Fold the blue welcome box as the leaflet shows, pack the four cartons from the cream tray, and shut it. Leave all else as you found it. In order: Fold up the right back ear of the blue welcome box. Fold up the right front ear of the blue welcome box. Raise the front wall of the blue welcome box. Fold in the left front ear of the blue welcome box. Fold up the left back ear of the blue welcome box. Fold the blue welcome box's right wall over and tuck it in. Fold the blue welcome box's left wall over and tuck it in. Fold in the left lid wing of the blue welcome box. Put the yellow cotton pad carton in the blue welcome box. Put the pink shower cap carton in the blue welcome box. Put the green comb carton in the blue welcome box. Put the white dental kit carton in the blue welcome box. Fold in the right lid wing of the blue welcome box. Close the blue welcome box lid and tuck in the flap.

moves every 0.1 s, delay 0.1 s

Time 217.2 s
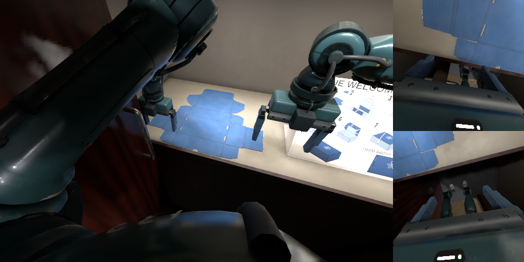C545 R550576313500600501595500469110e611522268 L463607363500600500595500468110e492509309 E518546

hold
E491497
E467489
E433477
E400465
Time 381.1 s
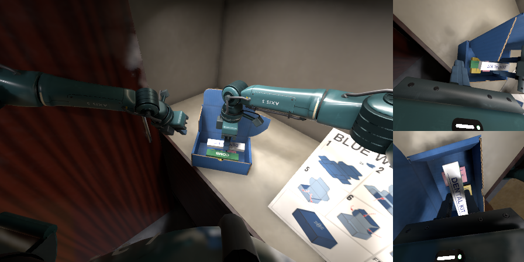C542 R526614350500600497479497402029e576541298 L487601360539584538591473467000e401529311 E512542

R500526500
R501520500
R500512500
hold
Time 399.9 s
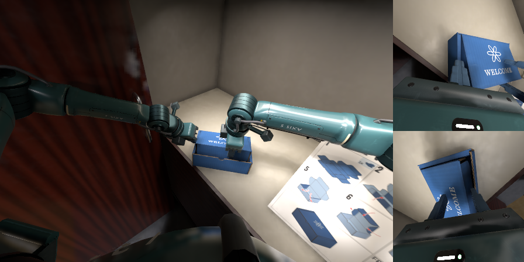C542 R529608345505596529481529406056e591549292 L497611359548580536586466462000e408535317 E512542

hold
hold
R499500498499501500503
R498498492
R497498489498500500500
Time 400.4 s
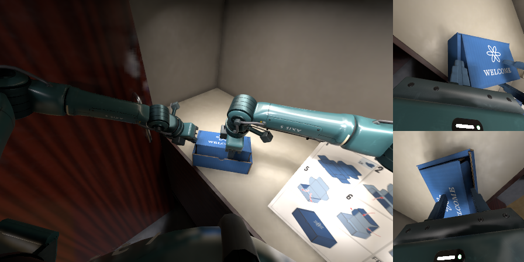C542 R529608343506596528480528406059e592549292 L497611359548580536586466462000e408535316 E512542

R497501488497500501500
R498507491497500501500
R499514494497500501500
R499517497497500500500
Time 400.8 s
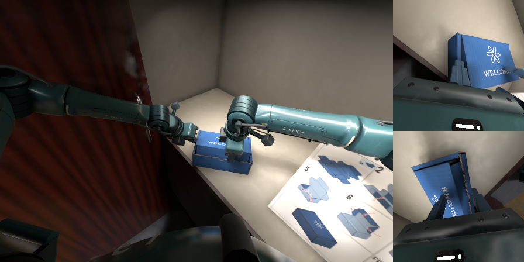C542 R527608339505597525480526405059e592550292 L497611359548580536586466462000e408535316 E512542

R500515500497500500500 L498513500
R500514501 L498508500
R500512501498500501500 L498501500498499502500
R500508501 L495492499496498502500
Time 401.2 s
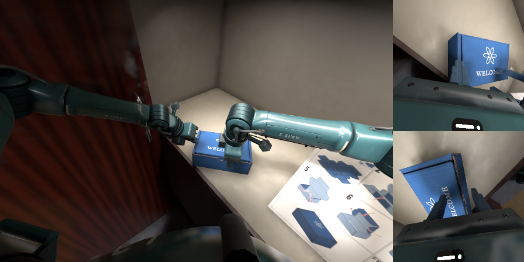C542 R527613338505597522480523405059e592552292 L497611359547581535586466462000e407535316 E512542

L491483499495496503500
L485479500493493503500
L481482500490490503500e494483494
L479483500488489504500
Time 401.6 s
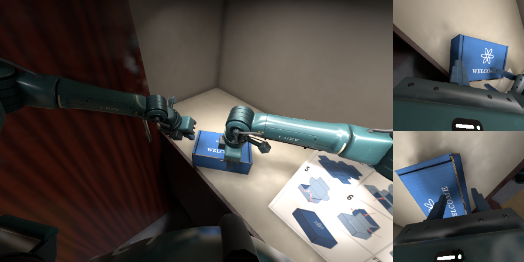C542 R527615338504598521480522405059e592553291 L492604358542585531590466472000e405528314 E512542

L479483500488489504500
L479483499488489504500
L480485499489490503500
L487490499493494502500
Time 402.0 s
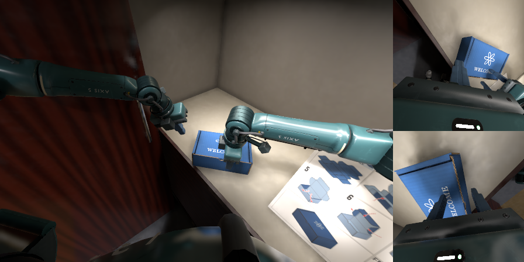C542 R527615338504598521480522405059e592553291 L483597358533592522595468493000e402524311 E512542

L496497500497498501500
L500500501
hold
hold
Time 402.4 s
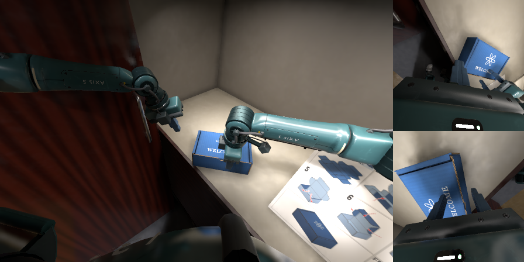C542 R527615338504598521480522405059e592553291 L481595358531593519595469498000e402524311 E512542

hold
L500501500
L500502500
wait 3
R500496500499500500531 L498495496499498502540
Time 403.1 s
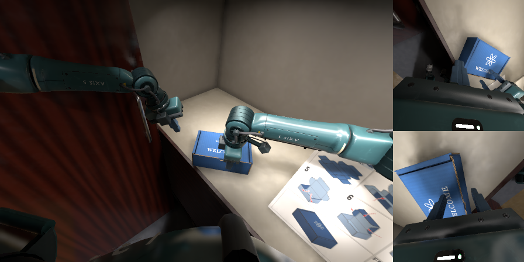C542 R527615338504598521480522405059e592553291 L481596358531593519595469498000e402524311 E512542

R500488500 L495491492497496505540
R500474500 L494488490496495506540
R502463498 L494488489496495506540
R512460492 L493488489496495505540
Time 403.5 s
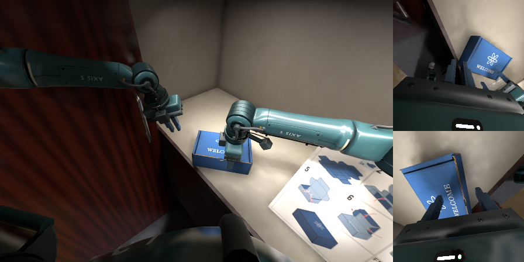C542 R527608337504598521480521404086e592548291 L479592354524596517597475505023e402520310 E512542

R524462485 L494489490497495505540
R534471479 L496493494498497503540
R540479475 L499498497499499502540
R543483473 L500501500500500500536
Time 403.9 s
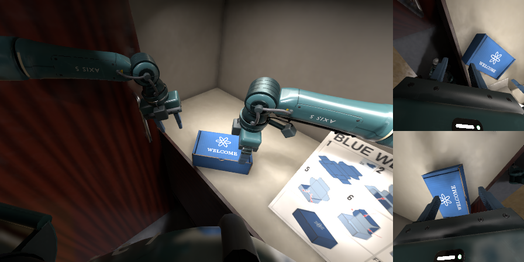C542 R538593330504598521480521404090e605542283 L477588351517597514598481511059e402518309 E512542

R541484475 L500500500500500500500
R527490483 L500500500
hold
hold
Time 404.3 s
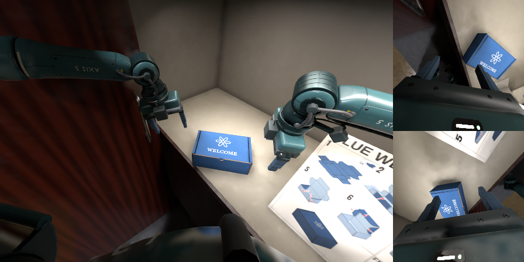C542 R552588322504598521480521404090e615540273 L477588351517598514598481511090e402518310 E512542

hold
hold
hold
hold
